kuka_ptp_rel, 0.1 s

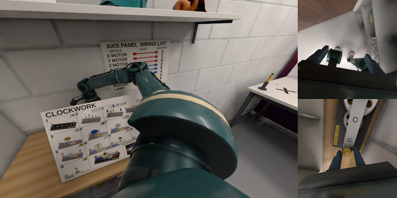R joints 94 59 -111 72 98 -74 -54, 513 -446 857, 0 0 -100, 91 -40 0, 35. L joints 4 27 -48 115 18 -90 60, 292 112 665, 10 -6 -99, 13 -99 7, 110. Torso joints 365. Base. Head -72 34. Camera 56 -84 1311, 25 -78 -57, -95 -31 0

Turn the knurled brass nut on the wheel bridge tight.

R: PTP_REL {A1 -0.01, A2 0.01, A3 0.00, A4 -0.01, A5 0.00, A6 -0.01, A7 -0.10}
R: GRIP(0.0)
